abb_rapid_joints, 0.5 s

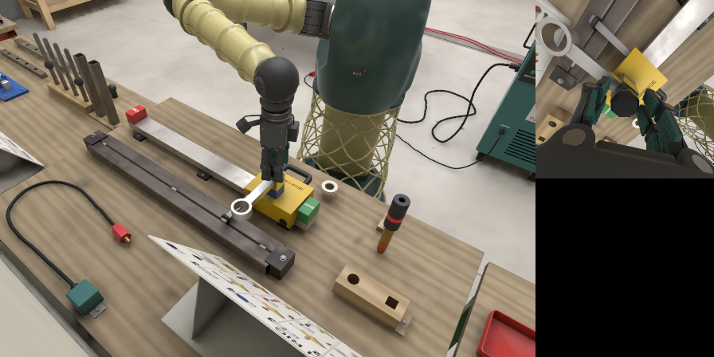R joints 113 33 75 91 110 87 137, 793 -99 1026, -1 1 -100, -99 -14 1, 55. Torso joints 554. Base. Camera 1385 93 1611, -66 -24 -71, -35 94 1
MoveAbsJ [112.7,33.0,74.7,91.2,109.7,87.3,137.3], vmax, fine, tool0;
g_MoveTo 54.7;
Set_torso [553.8];
Set_base [0.0,0.0,0.0];

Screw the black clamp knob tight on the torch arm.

MoveAbsJ [109.4,33.1,79.5,90.9,106.8,90.8,79.9], vmax, fine, tool0;
